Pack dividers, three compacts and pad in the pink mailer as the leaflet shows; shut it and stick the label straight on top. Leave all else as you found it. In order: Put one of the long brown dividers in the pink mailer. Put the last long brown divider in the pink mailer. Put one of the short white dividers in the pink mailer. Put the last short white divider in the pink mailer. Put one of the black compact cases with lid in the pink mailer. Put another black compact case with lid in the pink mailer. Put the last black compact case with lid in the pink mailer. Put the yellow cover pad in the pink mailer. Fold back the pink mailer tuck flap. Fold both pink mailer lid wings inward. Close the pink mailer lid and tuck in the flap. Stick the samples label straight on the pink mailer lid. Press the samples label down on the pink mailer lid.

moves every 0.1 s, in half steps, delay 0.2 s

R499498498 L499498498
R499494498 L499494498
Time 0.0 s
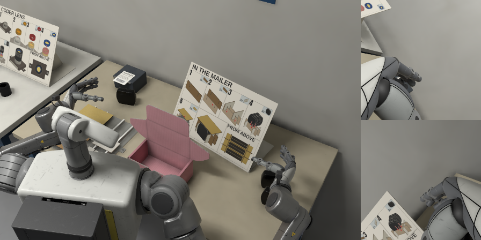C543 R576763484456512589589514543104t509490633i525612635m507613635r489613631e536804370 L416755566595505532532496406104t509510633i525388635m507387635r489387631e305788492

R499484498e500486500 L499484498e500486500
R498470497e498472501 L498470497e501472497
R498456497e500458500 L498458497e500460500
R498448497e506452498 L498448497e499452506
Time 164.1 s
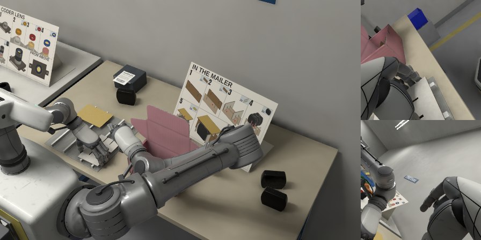C543 R442756502469561573455423545042t512511634i516590635m507547580r489544571e538698432 L408809524503600499414503550103t509511633i525391635m507392635r489392631e305748513

Lt500487503
Lt500488503i500505501r500502501
Lt500489503
Lt500489503
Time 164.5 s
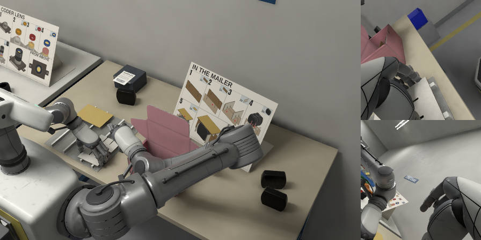C543 R442756502469561573455423545042t512511634i516590635m507547580r489544571e538698432 L408809524503600499414503550101t509510633i525393635m507393635r489392631e305748513

Lt500489503i499506501r500501500
hold
L501492497
L501482497
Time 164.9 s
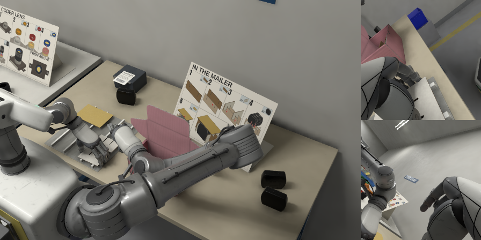C543 R442756502469561573455423545042t512511634i516590635m507547580r489544571e538698432 L408809524502600499414503550102t509511633i525393635m507393635r489392631e305748513

L499470498
L499466498
L501476497
L501488497
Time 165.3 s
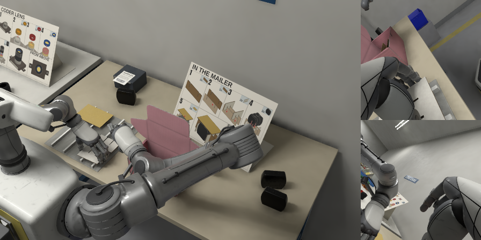C543 R442756502469561573455423545042t512511634i516590635m507547580r489544571e538698432 L408805524503600499414503550101t509510633i525393635m507393635r489392631e304746514

L501496497
hold
Ri500498500 L501496497
Rt501503500i500495500 L502478496498496501500
Rt501506500i500492500 L508458495495490503500
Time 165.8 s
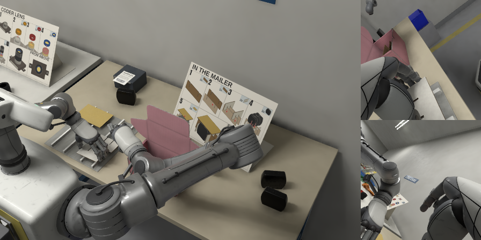C543 R442756502469561573455423545042t512511634i516590635m507547580r489544571e538698432 L408803524503600499414503550101t509510633i525393635m507393635r489392631e304745514

Rt502509500i500490500 L516456495488482503500
Rt502509500i500489500 L522466493483474504500
Rt501508500i500489500 L523472492482470505500
Rt501507500i500495500 L525470491482470505500t500490503i500506501
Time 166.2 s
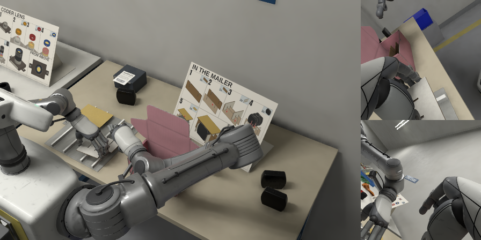C543 R442756502469561573455423545032t513517634i516582635m507547580r489544571e538698432 L410796523501600495410504544101t509510633i525393635m507393635r489392631e304742516

Rt501508500i500495500 L525470491481470503500t500490503
Rt500499500i500496499 L524472489481470503500t500489503
Rt500503499i501491498m500500498r500500498 L522472490481468503500t500489503
Rt500501500i500499500m500500501r500499500 L523472492481468503500
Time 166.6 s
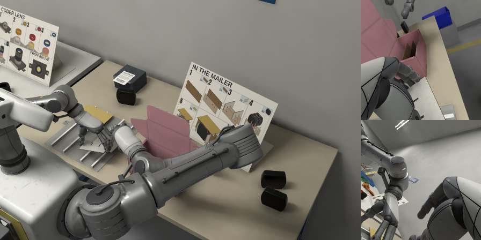C543 R442756502469561573455423545017t515527634i516573636m507547580r489544571e538698432 L415791522501598481403505523101t509511633i525393635m507393635r489392631e306743517

Rt500503501m500500501r500500501 L523472492481470500500
Rt500503501r500500501 L522472490481470500500
Rt500502500i500498500 L522472490481470500500
Rt501507498i501493498m500500498r500500498 L522472490480470499500
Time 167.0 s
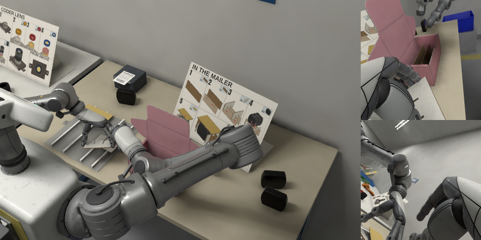C543 R442756502469561573455423545013t515528634i517569635m507547580r489543571e538698432 L420785520505594468400505500101t509510633i525393635m507393635r489392631e307744517

Rt500501500i499501500m499500500r500500499 L522472490481470496500
Rr500500501 L521472489482470495500
Ri499504501m500500501r500500501 L520472490482468495500
L520472490481468493500
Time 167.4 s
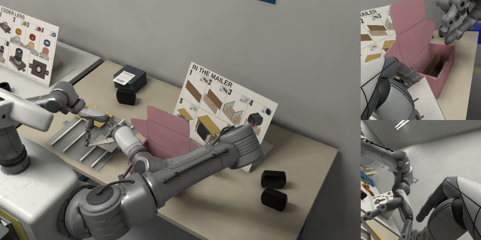C543 R442756502469561573455423545007t516533634i517566634m507547579r489543570e538698432 L425779518514589456403504477101t509510633i525393635m507393635r489392631e308746516

L521474489481470493500
L520474487483470492500
L521472489483470492500
L520474487483470492500
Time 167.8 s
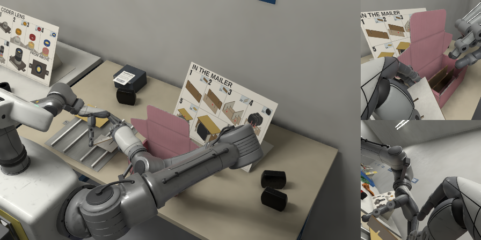C543 R442756502469561573455423545011t515531635i516569635m507547580r489543571e538698432 L430773516528582450411503455101t509510633i525393635m507393635r489392631e307751513

L519478488484472494500
L514482489487478494500
L510488494492488495500
hold
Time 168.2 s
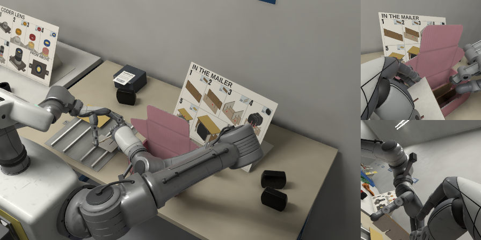C543 R442756502469561573455423545011t515531635i516569635m507547580r489543571e538698432 L434768514544573448423501437101t509510633i525393635m507393635r489392631e309759508

L501498497
hold
hold
hold
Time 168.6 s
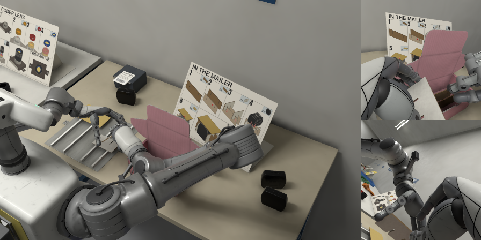C543 R442756502469561573455423545011t515531635i516569635m507547580r489543571e538698432 L436766514548571448426500433101t509510633i525393635m507393635r489392631e310761507

R500498496
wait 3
R494508509504500502500
R489516519
R486520523504500502500
R488518522e483524522
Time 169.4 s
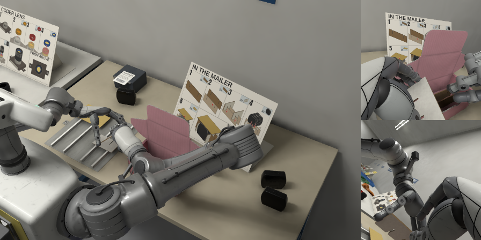C543 R442757502468560573455422545011t515531635i516569635m507547580r489543571e538699433 L436766513548571448426500433101t509510633i525393635m507393635r489392631e310761507

R489516519503502501500e485520521
R491514515e485512521
R495508510e491506513
hold
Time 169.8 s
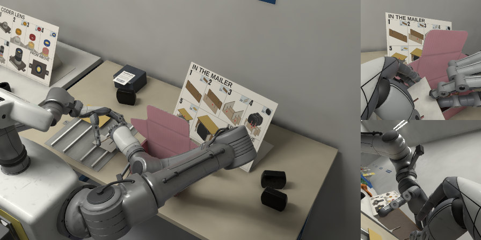C543 R439761508468558575456421543011t515531635i516569635m507547580r489543571e535704437 L436766514548571448426500433101t509510633i525393635m507393635r489392631e310761507

hold
hold
Rt500503500i500499500
Rt501506500i500496500
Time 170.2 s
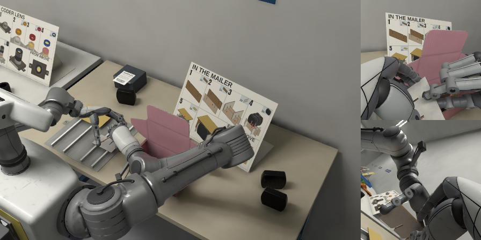C543 R439762509468558575457421543011t515531635i516569635m507547580r489543571e534705439 L436766514548571448426500433101t509510633i525393635m507393635r489392631e310761507

Rt501506500i500496500
Rt501506500i501495500
Rt501505500i501495500
Rt501505500i501495500
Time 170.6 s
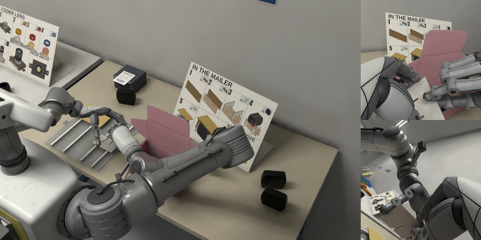C543 R439762509468558575457421543003t516537635i517565635m507547580r489543571e534705439 L436766514548571448426500433101t509510633i525393635m507393635r489392631e310761507

Rt501505500i500495500
Rt501505500i500495500
Rt500500499i500495500
Rt501504498i501497498
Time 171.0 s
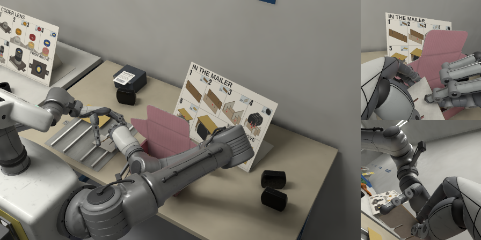C543 R439762509468558575457421543000t517542635i517560636m507547580r489543571e534705439 L436766514548571448426500433101t509510633i525393635m507393635r489392631e310761507

Rt501509497i501493497m500500498r500500498
Rt502514496i502490496m500500496r500500497
R500498496t501512496i502490496r500500497
Rt501511496i502489496m500500497r500500497 Lt500493502i499505501m500503501
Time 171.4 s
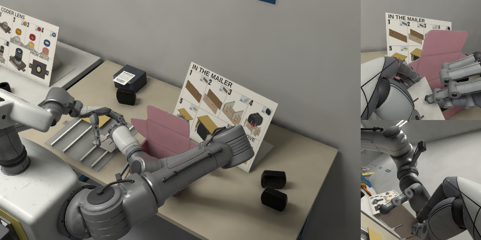C543 R439762509468558575457421543000t517543634i518558635m507547579r489543570e534705439 L436766514548571448426500433101t509510633i525393635m507393635r489392631e310761507

Rt501511496m500500497r500500497 Lt500497501i500501500m500501500r500501500
Rt501511496m500500497r500500497 Lt500501500i500499500m500499500r500499500
Rt501511497m500500497r500501497
Rt501511497m500500497r500501497 Li500499500m500499500r500498500
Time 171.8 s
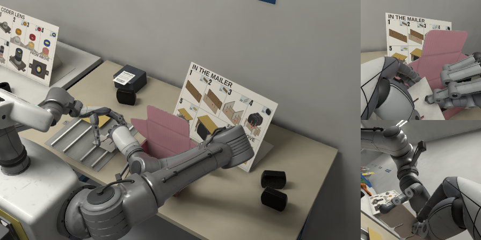C543 R439762509468558575457421543000t517544634i518558635m507547574r489543566e534705439 L436766514548571448426500433102t509512632i525393635m507393635r489392631e310761507

Rt501511497m500500497r500501497 Lt500500499i500499500m500498500r500498500
Rt501510496m500500497r500501497 Lt500503498i500497500m500496500r500497500
Lt499508495i500492498m500492498r500492498
Rt501510496m500501498r500501499 Lt499509495i500489495m500489496r500489495
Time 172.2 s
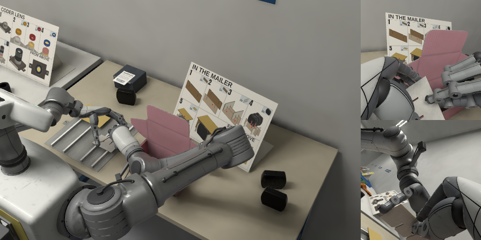C543 R439762509468558575457421543000t517544635i518559636m507547571r489545562e534705439 L436766514548571448426500433104t509512632i525391635m507391635r489390631e310761507

Lt499505497r500492496
Lt500501500
Lt500498501
hold
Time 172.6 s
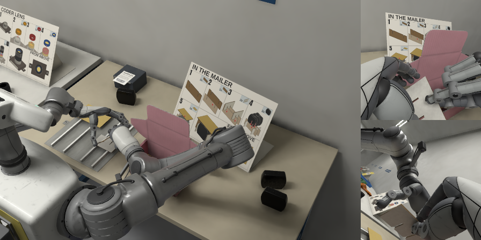C543 R439762509468558575457421543000t517544634i518558636m507548568r489546561e534705439 L436766514548571448426500433104t508521627i525380630m507380631r489379627e310761507

hold
L497496499t500499500
L488480510
L477466524501502502500
L470472538509514504500
L470488543516526506500
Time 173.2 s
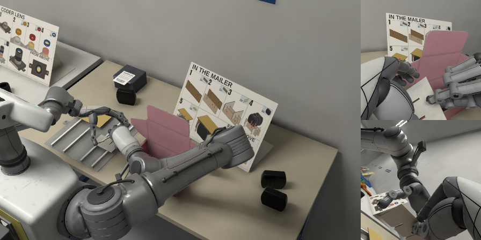C543 R439762509468558575457421543000t517544634i518558636m507548568r489546561e534705439 L435765515548571448426500433104t508518628i525379630m507379631r489379627e309760507

Re512532478 L479496530513522506500
Re524560456
Re525574446
Re519578445
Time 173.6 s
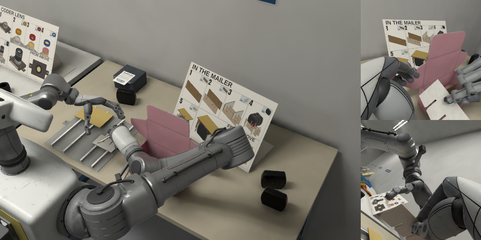C543 R438762509468558575457421543000t517544634i518558636m507548568r489546561e535707437 L429762522539576448418502443104t508518628i525379630m507379631r489379627e305747513

Re513578446 L501498497
Re507578448
R507500496497498499500e508556452 L498508504506508501500
R523502492491496494500e516510461 L496530517519530507500e521488522
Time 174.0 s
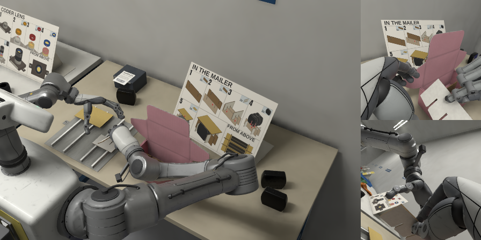C543 R439762509469559575456421544000t517544634i518558636m507548568r489546561e539723426 L429762522538577448418503444104t508518628i525379630m507379631r489379627e305747514

R546504487487492487500e526460467 L494550528529550512500e536482534
R569508482479488478500 L492558531534558512500
R586512478473486472500 L490558533536560508500
R593514474468486468500 L486558530538560504500
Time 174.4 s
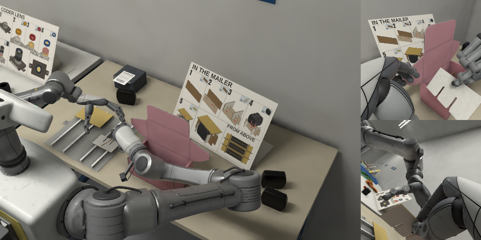C543 R443763508470564570451426547000t517544634i518558636m507548568r489546561e542726418 L427768526525584451408504461104t508518628i525379630m507379631r489379627e308745517

R594514473467486467500 L485558529539558501500
R594514473467484464500e517472449 L485560529538558497500
R594516473469484463500e512480459 L483560530537558495500
R594518476472486463500e506470480 L484556527535554492500
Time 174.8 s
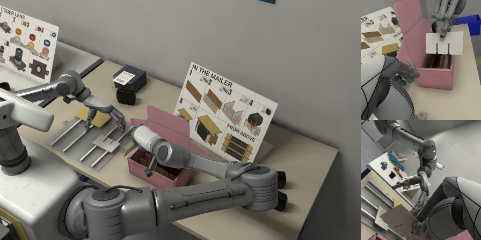C543 R462767503479583552433449554000t517544634i518558636m507548568r489546561e549710407 L424782534504595468400506504104t508518628i525379630m507379631r489379627e315744522

R581514479476486466500 L486548523531548492500
R562510482480488472500 L487538518525536494500
R542506487485492481500 L491522513517524496500
R520502494 L495510503
